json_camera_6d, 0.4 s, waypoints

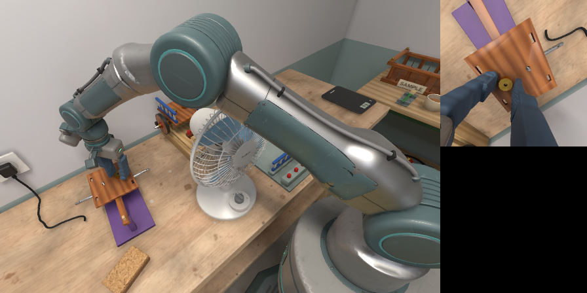R -351 84 714, -7 69 72, -97 -21 11, 32. Base. Camera 658, -4 -71 -70
{"arm": {"position": [-0.351, 0.084, 0.714], "rotation": [-0.223, 0.696, -0.683, -0.973, -0.207, 0.107], "gripper": 0.032}, "base": [0.000, 0.000, 0.000]}

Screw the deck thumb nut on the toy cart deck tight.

{"arm": {"position": [-0.348, 0.093, 0.705], "rotation": [0.673, 0.497, -0.547, -0.738, 0.409, -0.536], "gripper": 0.032}, "base": [0.000, 0.000, 0.000]}
